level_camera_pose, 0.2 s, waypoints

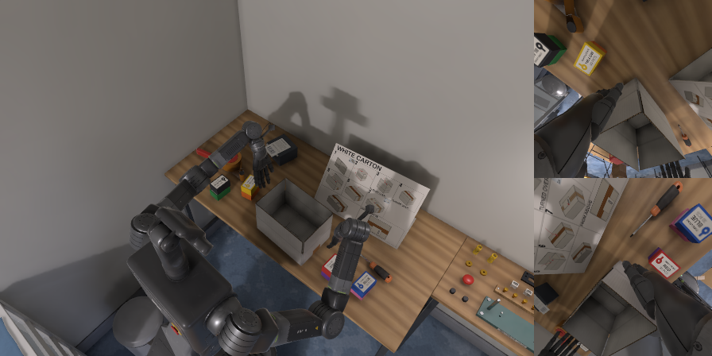R 180 1247 776, -62 34 71, 36 92 -13, 30, tips 56 104 74, 27 144 97, 4 153 103, -17 145 97, -40 123 85. L -1 1250 999, 63 35 -70, 35 -92 -14, 27, tips 56 -104 74, 26 -139 102, 4 -153 102, -18 -145 98, -40 -123 86. Base. Camera 2273, -3 78 62, 100 3 0
R545812444438534571536592487030t500500500i500500500m500500500r500500500l500500500 L500813500563535430535408486027t500500500i500500500m500500500r500500500l500500500 B500500500

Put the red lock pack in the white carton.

R545811444438534571536592487030i500499500 L499812500563534430535407486028i500495494
